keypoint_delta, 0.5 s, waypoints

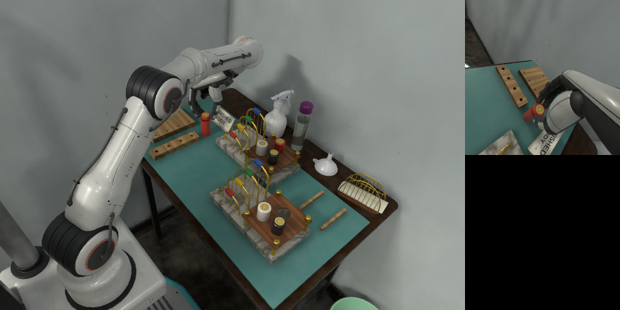R -68 693 955, -1 100 -3, -93 0 36, 29, tips 21 39 177, 34 91 178, 9 88 178, -14 61 79, -31 60 72. Base. Camera 808, 3 69 73, 100 -5 0

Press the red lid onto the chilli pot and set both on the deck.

R500505500486499506515499495t500512497i499494498m500494498r500500499l501499500 B500500500
